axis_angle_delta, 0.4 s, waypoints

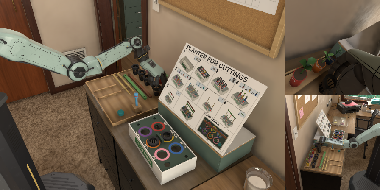R 468 -592 825, -2 -4 -100, -52 -86 4, 42, tips 19 24 149, 31 85 150, 8 86 150, -14 48 80. Base. Camera -651 -656 1604, 79 10 -60, 11 -99 -2

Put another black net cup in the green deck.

position: -0.2 0.0 1.2; gripper: 2.6; thumb: 0.1 1.1 -0.2; index: -0.1 -0.4 -0.1; middle: 0.0 -0.4 -0.2; ring: 0.0 0.0 -0.5
